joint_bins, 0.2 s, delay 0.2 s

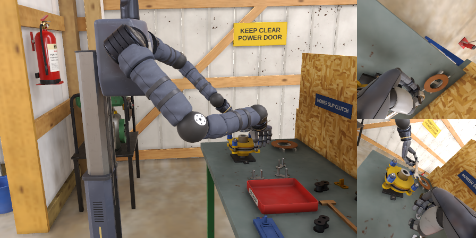R joints 39 19 -54 79 69 -48 -38, 547 25 124, 7 20 -98, 33 92 21, 18, tips 15 30 125, 21 63 125, 4 63 125, -12 64 122, -27 66 109. L joints 58 64 -102 92 5 -21 -95, 587 371 126, 98 -16 -13, 13 -1 99, 0, tips 16 -40 123, 20 -51 124, 4 -55 126, -13 -53 122, -28 -69 109. Torso joints 926. Base. Camera 278 -1217 553, -4 97 -24, 100 4 -3

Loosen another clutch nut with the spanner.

128 128 128 127 129 128 127 46 128 128 128 128 128 128 128 128 128 128 128 128 128 128 128 111 139 138 144 114 103 153 0 128 128 128 128 128 128 128 128 128 128 128 128 128 128 128 128 128 128 128
